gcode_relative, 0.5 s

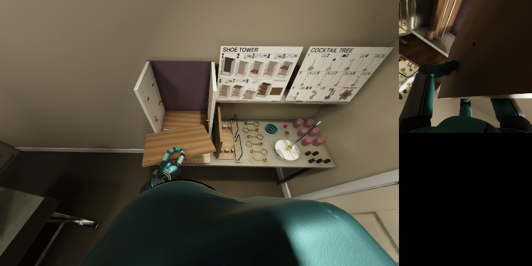R 420 -50 323, 79 -60 -17, 18 -3 98, 7, tips 0 -24 152, 4 2 151, -6 3 147. Base. Head -23 56. Camera 97 -28 931, 52 -22 -83, -39 -92 0

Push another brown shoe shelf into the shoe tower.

G91 G1 X-28.4 Y18.9 Z0.8 A-3.5 B-18.9 C-7.6 S31.5
